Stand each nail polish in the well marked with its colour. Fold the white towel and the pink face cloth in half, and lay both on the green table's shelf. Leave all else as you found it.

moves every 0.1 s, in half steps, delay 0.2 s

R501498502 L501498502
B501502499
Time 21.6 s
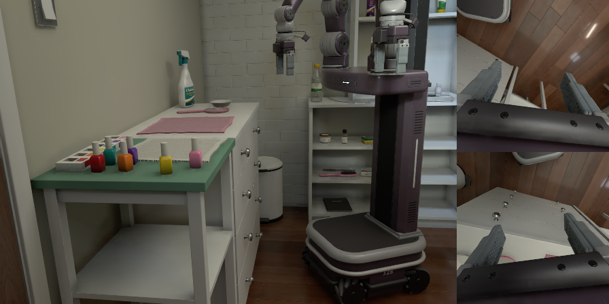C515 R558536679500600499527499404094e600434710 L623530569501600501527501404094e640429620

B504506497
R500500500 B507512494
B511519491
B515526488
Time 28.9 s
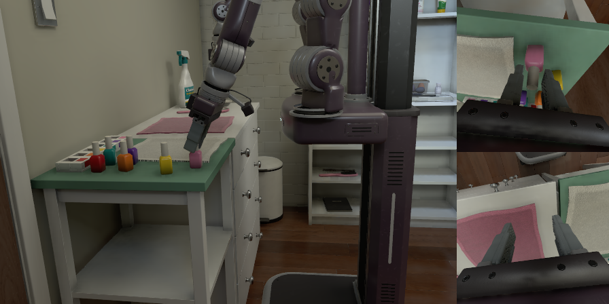C515 R498537586500600499485499401060e554442594 L478564491460591511475501403031e534451495

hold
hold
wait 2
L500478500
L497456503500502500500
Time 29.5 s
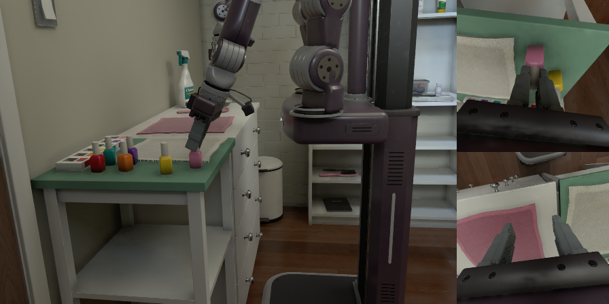C515 R498537586500600499485499401060e554442594 L478564491460591511474501403016e534451495

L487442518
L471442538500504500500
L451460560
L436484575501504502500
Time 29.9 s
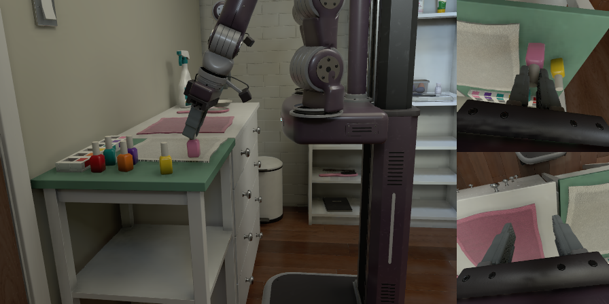C515 R498537586500600499485499401060e554442594 L475553494460591511473500404017e536444498

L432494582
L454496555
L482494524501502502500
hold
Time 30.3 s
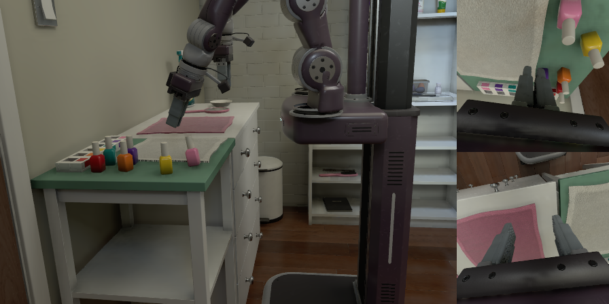C515 R497538587500600499485499401060e554442594 L463552508460591512471500404008e528444502

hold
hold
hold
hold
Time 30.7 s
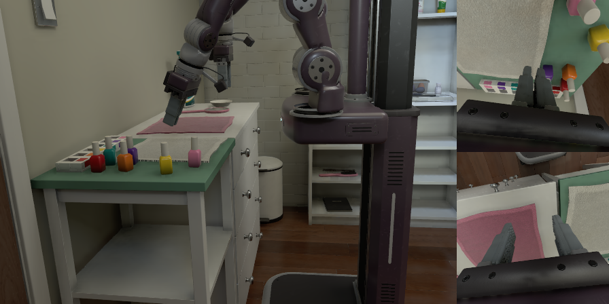C515 R498537586500600499485499401060e554442594 L463551509460591512471500404008e528444502

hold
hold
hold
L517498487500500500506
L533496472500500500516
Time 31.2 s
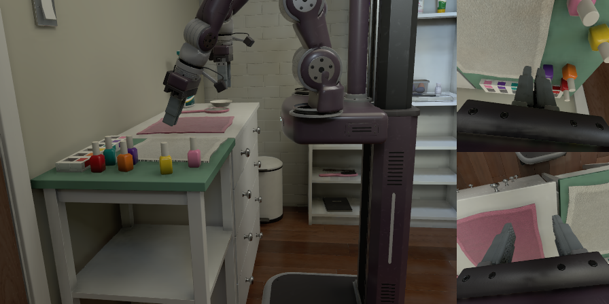C515 R497537586500600499485499401060e554442594 L463551509460591512471500404008e528444502

Re500498500 L550494456e549498488
L562494447500500500512
L569496442
L563498444
